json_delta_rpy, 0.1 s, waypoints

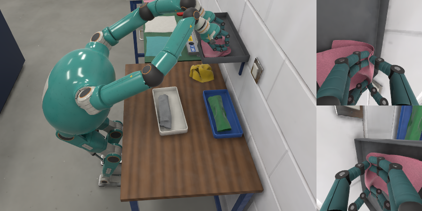R 714 -63 374, 75 4 -66, -66 0 -75, 0, tips 0 -7 144, 12 7 146, -12 6 146. L 716 37 374, 74 -5 -67, 67 -1 74, 0, tips 0 8 144, 12 -8 145, -12 -7 145. Base. Camera 344 -1033 1045, 4 68 -74, 100 -6 -1

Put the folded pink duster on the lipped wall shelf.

{"right": {"position": {"x": 15.9, "y": 0.0, "z": -7.1}, "rotation": {"roll": 0.1, "pitch": 1.0, "yaw": 0.0}, "thumb": {"thumb_x": 0.0, "thumb_y": 7.2, "thumb_z": -3.4}, "index": {"index_x": 0.0, "index_y": -5.7, "index_z": -2.1}, "middle": {"middle_x": 0.0, "middle_y": -6.7, "middle_z": -2.8}}, "left": {"position": {"x": 15.8, "y": -1.0, "z": -8.1}, "rotation": {"roll": 0.1, "pitch": 1.0, "yaw": 0.0}, "thumb": {"thumb_x": 0.0, "thumb_y": -6.6, "thumb_z": -3.0}, "index": {"index_x": 0.0, "index_y": 4.7, "index_z": -1.9}, "middle": {"middle_x": 0.0, "middle_y": 4.7, "middle_z": -1.9}}, "base": {"forward": 0.2, "left": 0.0, "turn_left": 0.0}}
